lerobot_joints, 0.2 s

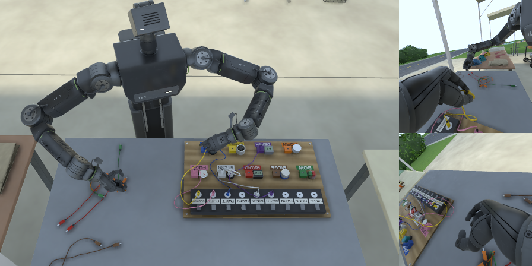R joints 4 69 -19 116 102 -51 44, 400 -210 183, -33 81 -48, 88 8 -47, 13, tips 14 21 91, 14 58 92, 6 37 62, -8 34 55, -18 33 50. L joints 40 66 -51 115 131 -58 -36, 369 137 247, -42 -48 -77, -40 86 -32, 1, tips 12 -31 105, 13 -51 106, 6 -37 53, -8 -35 48, -18 -34 44. Torso joints 812. Base. Camera 1162 -169 1436, -57 21 -79, 31 95 3
{"right_j1.pos": 3.9, "right_j2.pos": 69.5, "right_j3.pos": -19.3, "right_j4.pos": 115.8, "right_j5.pos": 101.7, "right_j6.pos": -51.2, "right_j7.pos": 43.8, "right_grip.pos": 16, "right_thumb_x.pos": 14.2, "right_thumb_y.pos": 21.4, "right_thumb_z.pos": 90.7, "right_index_x.pos": 14.3, "right_index_y.pos": 57.7, "right_index_z.pos": 91.9, "right_middle_x.pos": 5.6, "right_middle_y.pos": 36.6, "right_middle_z.pos": 62.0, "right_ring_x.pos": -8.5, "right_ring_y.pos": 33.6, "right_ring_z.pos": 55.3, "right_little_x.pos": -18.1, "right_little_y.pos": 33.1, "right_little_z.pos": 49.5, "left_j1.pos": 40.5, "left_j2.pos": 66.4, "left_j3.pos": -51.4, "left_j4.pos": 115.0, "left_j5.pos": 130.5, "left_j6.pos": -57.6, "left_j7.pos": -35.6, "left_grip.pos": 1, "left_thumb_x.pos": 12.4, "left_thumb_y.pos": -30.8, "left_thumb_z.pos": 104.7, "left_index_x.pos": 13.0, "left_index_y.pos": -50.9, "left_index_z.pos": 105.5, "left_middle_x.pos": 5.6, "left_middle_y.pos": -37.0, "left_middle_z.pos": 53.2, "left_ring_x.pos": -8.1, "left_ring_y.pos": -34.5, "left_ring_z.pos": 47.9, "left_little_x.pos": -18.1, "left_little_y.pos": -34.2, "left_little_z.pos": 43.6, "t1.pos": 812.1, "forward.pos": 0.0, "left.pos": 0.0, "turn_left.pos": 0.0}

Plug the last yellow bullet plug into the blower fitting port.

{"right_j1.pos": -5.5, "right_j2.pos": 79.4, "right_j3.pos": -13.9, "right_j4.pos": 112.9, "right_j5.pos": 99.8, "right_j6.pos": -45.2, "right_j7.pos": 24.2, "right_grip.pos": 16, "right_thumb_x.pos": 14.3, "right_thumb_y.pos": 21.1, "right_thumb_z.pos": 90.4, "right_index_x.pos": 14.3, "right_index_y.pos": 57.4, "right_index_z.pos": 91.8, "right_middle_x.pos": 5.6, "right_middle_y.pos": 36.4, "right_middle_z.pos": 61.3, "right_ring_x.pos": -8.5, "right_ring_y.pos": 33.6, "right_ring_z.pos": 55.3, "right_little_x.pos": -17.5, "right_little_y.pos": 33.1, "right_little_z.pos": 49.0, "left_j1.pos": 34.2, "left_j2.pos": 75.1, "left_j3.pos": -48.2, "left_j4.pos": 113.1, "left_j5.pos": 133.7, "left_j6.pos": -67.4, "left_j7.pos": -57.2, "left_grip.pos": 0, "left_thumb_x.pos": 13.6, "left_thumb_y.pos": -44.7, "left_thumb_z.pos": 100.2, "left_index_x.pos": 14.9, "left_index_y.pos": -38.4, "left_index_z.pos": 101.5, "left_middle_x.pos": 5.5, "left_middle_y.pos": -36.9, "left_middle_z.pos": 53.7, "left_ring_x.pos": -8.2, "left_ring_y.pos": -34.6, "left_ring_z.pos": 47.7, "left_little_x.pos": -17.8, "left_little_y.pos": -34.2, "left_little_z.pos": 43.6, "t1.pos": 812.1, "forward.pos": 0.0, "left.pos": 0.0, "turn_left.pos": 0.0}
